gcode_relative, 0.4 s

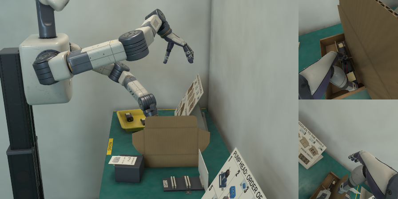R 625 23 472, 0 0 -100, 100 0 0, 96, tips 15 -12 123, 21 106 124, 4 106 125, -13 107 122, -28 104 102. L 505 -79 82, -36 -39 -85, -93 10 35, 85, tips 15 2 125, 24 -98 126, 7 -99 125, -10 -42 56, -22 -42 51. Base. Camera 267 -1666 846, 12 94 -31, 99 -14 -2

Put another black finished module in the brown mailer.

T2 G91 G1 X5.3 Y-0.4 Z-20.5 A-0.4 B-4.7 C0.0 S70.6
